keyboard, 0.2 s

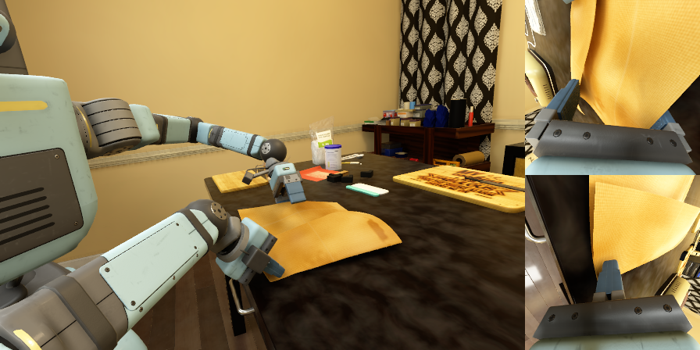R -8 294 446, 59 73 34, 64 -68 36, 0. L 52 254 647, 19 74 -64, -21 67 71, 94. Camera 310, -2 24 97, 99 10 0

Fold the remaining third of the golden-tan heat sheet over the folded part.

-
